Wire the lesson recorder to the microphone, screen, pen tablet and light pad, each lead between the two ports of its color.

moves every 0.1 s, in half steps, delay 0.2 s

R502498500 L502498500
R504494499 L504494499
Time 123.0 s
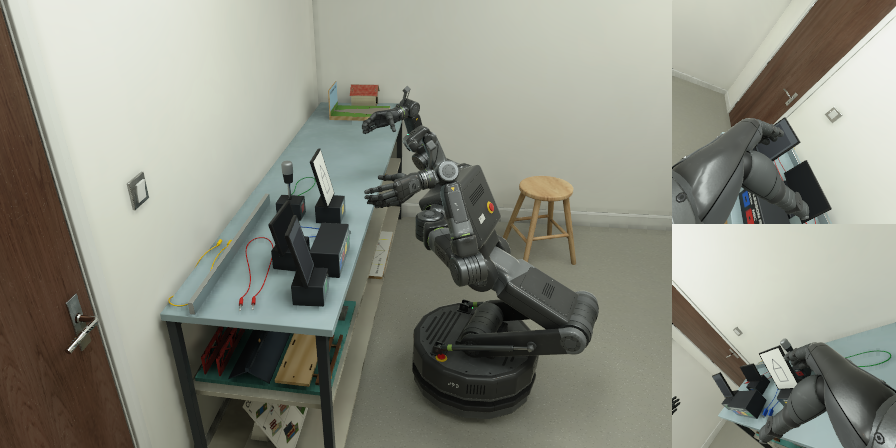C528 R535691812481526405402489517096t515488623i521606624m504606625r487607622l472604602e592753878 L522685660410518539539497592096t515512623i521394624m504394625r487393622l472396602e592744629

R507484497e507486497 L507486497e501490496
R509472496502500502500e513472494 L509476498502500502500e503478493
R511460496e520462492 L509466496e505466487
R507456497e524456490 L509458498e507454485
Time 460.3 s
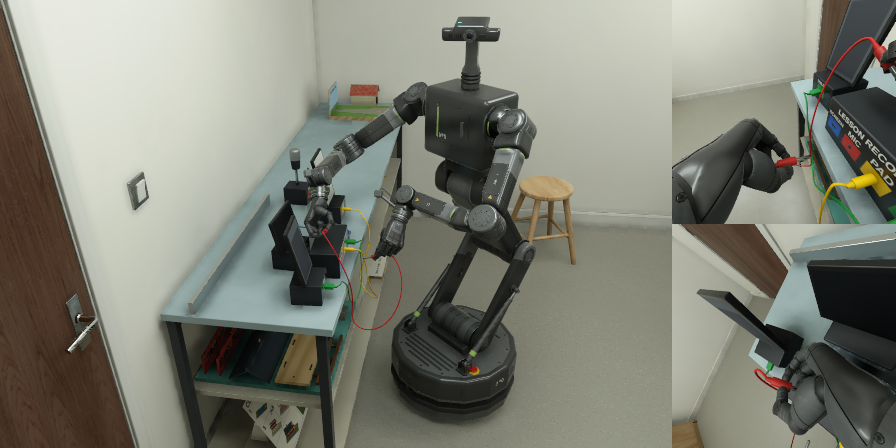C528 R483727663556535425424558470001t518534606i519556607m507546562r490543556l478542551e504700780 L522754669449586504508500600000t513463624i516442626m507455563r490457556l478458550e606711640

L462504507502506521500
L462506507502506521500
L466504508502506519500
L479502504502504513500
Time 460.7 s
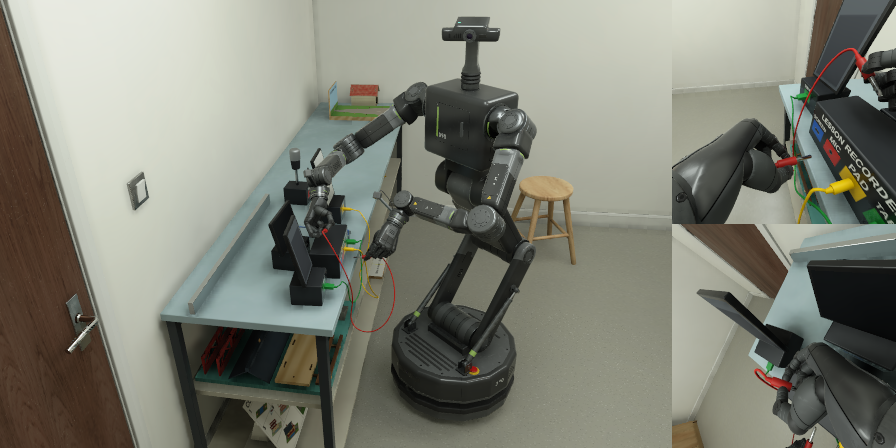C528 R483727663556535425424558470001t518534606i519556607m507546562r490543556l478542551e504700780 L513755671438578508512500599000t513463624i516442626m507455563r490457556l478458550e605712642

hold
hold
hold
hold
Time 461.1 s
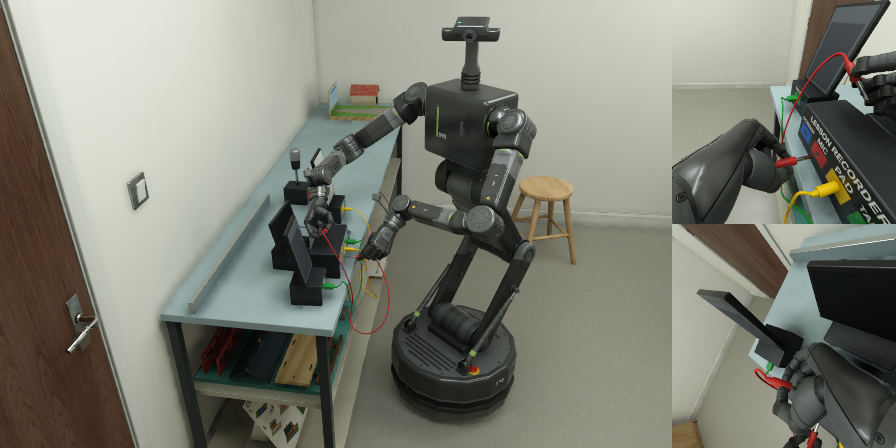C528 R483727663556535425424558470001t518534606i519556607m507546562r490543556l478542551e504700780 L510755671434575509514500599000t513463624i516442626m507455563r490457556l478458550e605713643

hold
hold
R502508500 L498498500
R502518500 L494498501e490496498
R502524500498500500500e504506501 L491498502
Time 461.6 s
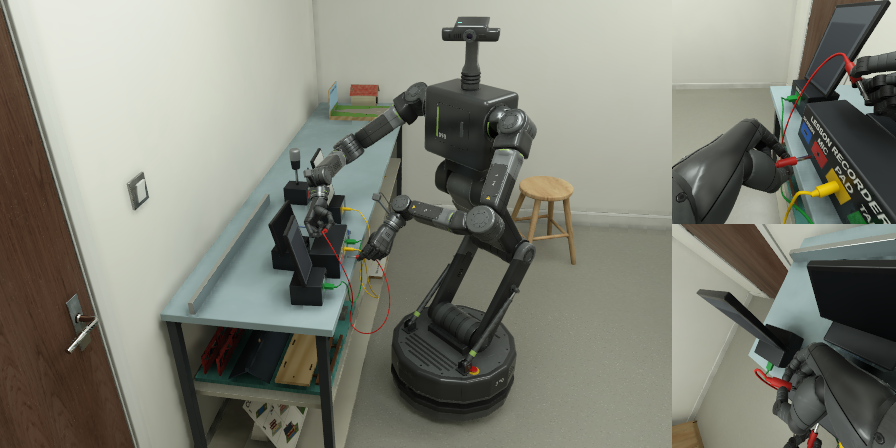C528 R483727663556535425424558470001t518534606i519556607m507546562r490543556l478542551e504700780 L510755671434575509514500599000t513463624i516442626m507455563r490457556l478458550e605713643

R502522500 L491498502
R500512502 L493498503
L494498501
L496498501
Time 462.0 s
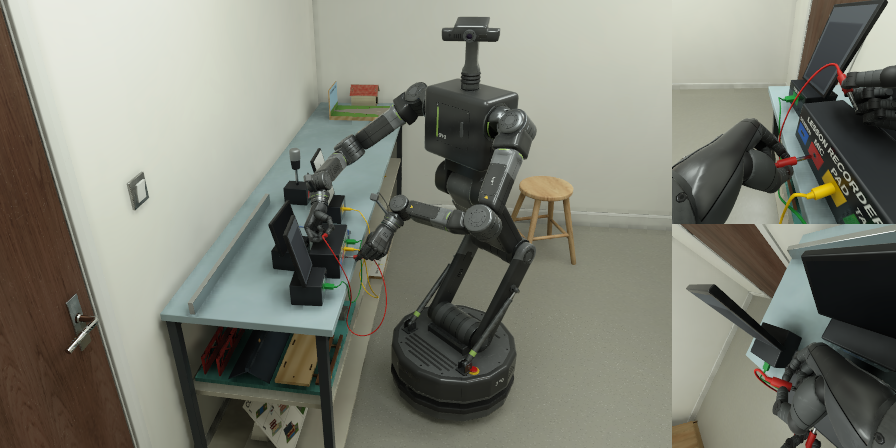C528 R483732663556534425424558469001t518534606i519556607m507546562r490543556l478542551e505701780 L508755672434575509514500599000t513463624i516442626m507455563r490457556l478458550e603712643

L496498501
L498496502
L500494502
L500494502
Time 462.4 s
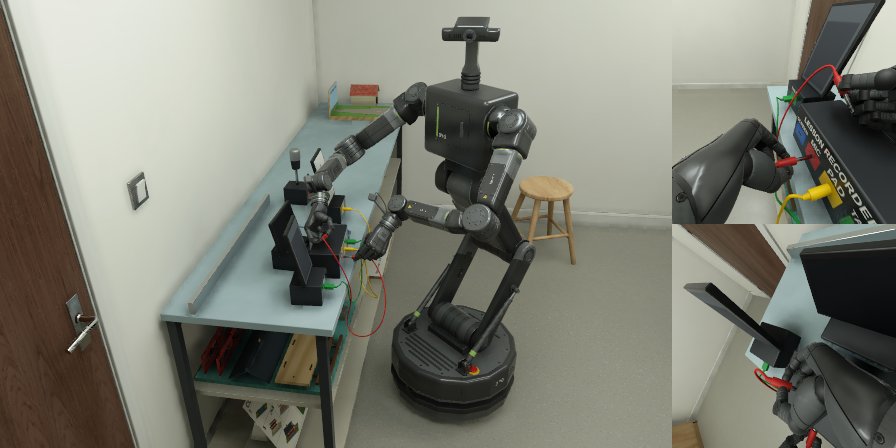C528 R483732663556534425424558469001t518534606i519556607m507546562r490543556l478542551e505701780 L507756672434575509514500599000t513463624i516442626m507455563r490457556l478458550e602712644

L499496504500498500500
L498498502
L498500502
hold
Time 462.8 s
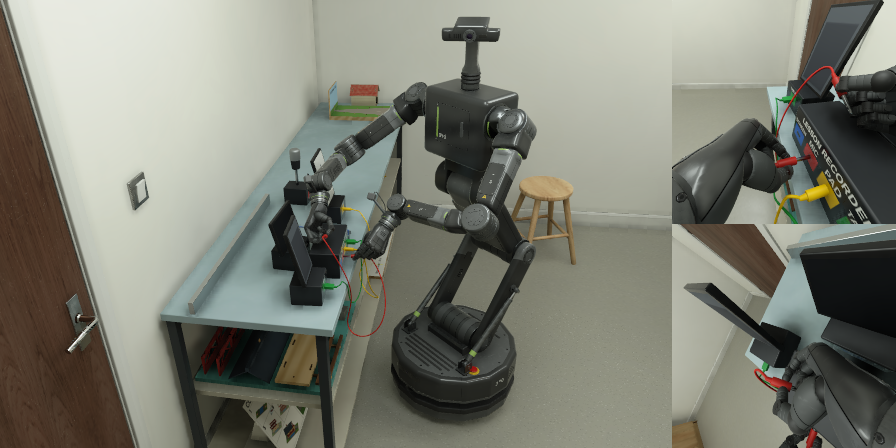C528 R483732663556534425424558469001t518534606i519556607m507546562r490543556l478542551e505701780 L506755672434575509513500599000t513463624i516442626m507455563r490457556l478458550e602712644

hold
hold
R504508501 L500496500
R504518501 L500494502
R502516500 L500494502
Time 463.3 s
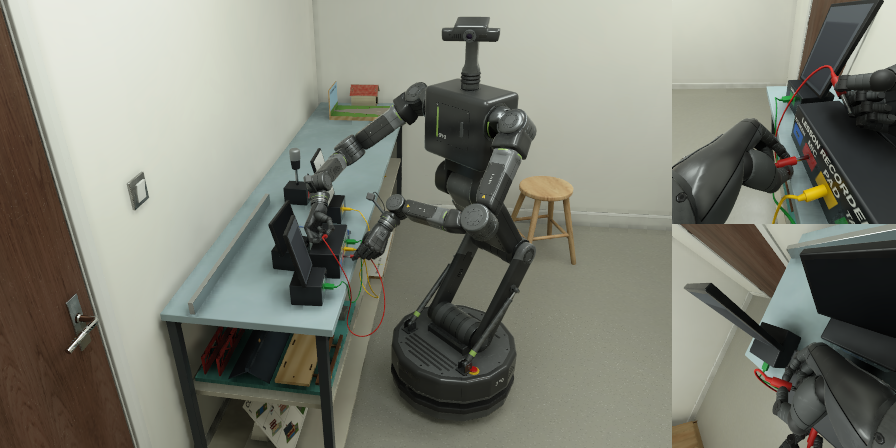C528 R483732663556534425424558469001t518534606i519556607m507546562r490543556l478542551e505701780 L505755672434575509513500599000t513463624i516442626m507455563r490457556l478458550e601712645

Rt501511494i502490494 L502494502
R502500500t501512493i502489493 L502492502
Rt502515492i503487491
Rt503517490i503484489 L500496502
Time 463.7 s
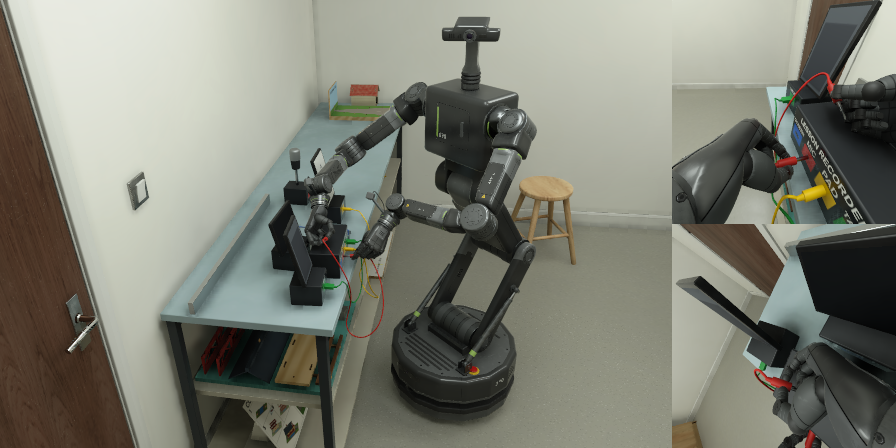C528 R483735663556534425424558470001t518535606i519556608m507546562r490543556l478541550e506702780 L505754672434575509513500599000t513463624i516442626m507455563r490457556l478458550e601712645

Rt503519489i502482488 L498498502
Rt503521487i504481486 L496498501
Rt503523485i505479484 L496498501500498502500
hold
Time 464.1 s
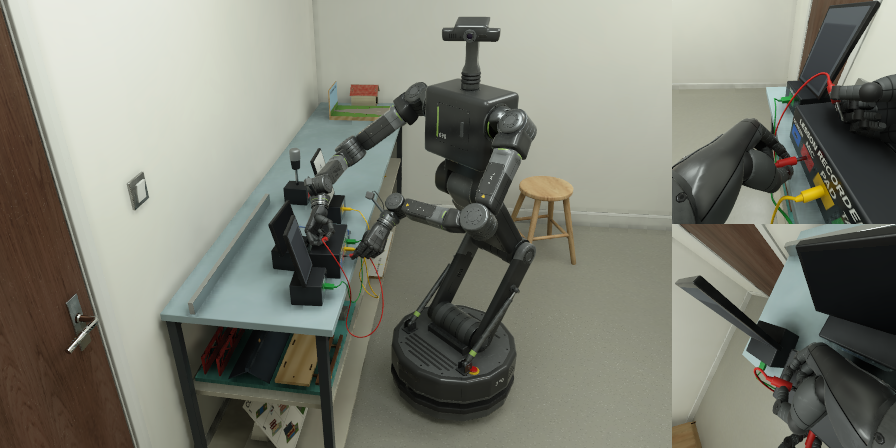C528 R483735663556534425424558470001t518535605i519556607m507546562r490543556l478541550e506702780 L505754673434575509513500599000t513463624i516442626m507455563r490457556l478458550e600712645

hold
hold
hold
hold
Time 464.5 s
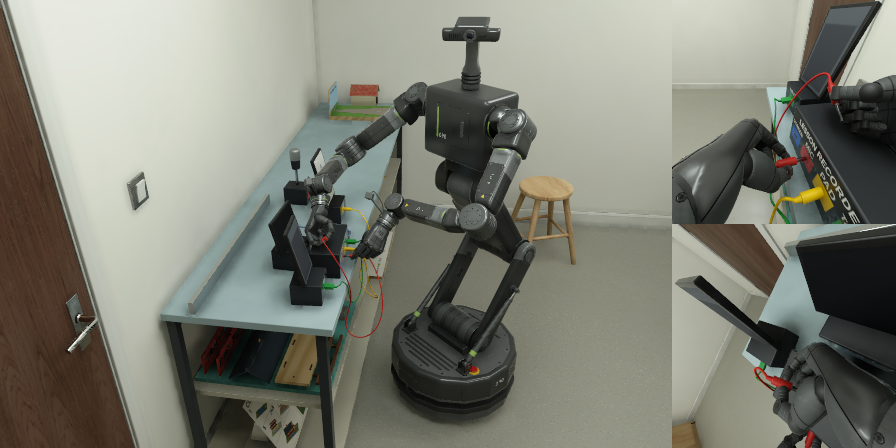C528 R483735663556535425424558470000t518536605i519556607m507546562r490543556l478541550e506702780 L504755672434575508512500599000t512463624i516442626m507455563r490457556l478458550e600712646

L500498502
hold
L498500502
R502500498 L495498503
L495498503
L495498503
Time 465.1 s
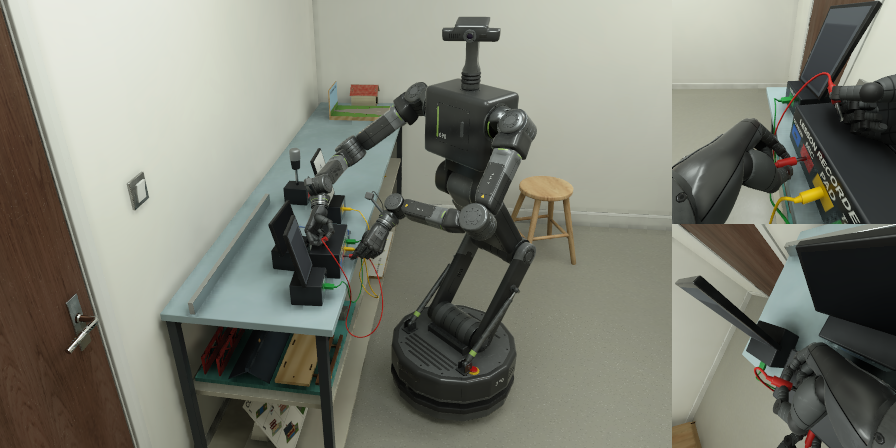C528 R483735663556535425424558470000t518536605i519556607m507546562r490543556l478541550e506702780 L504755672434574508512500599000t512463624i516442626m507455563r490457556l478458550e600712646

L495498503
hold
hold
L498496502
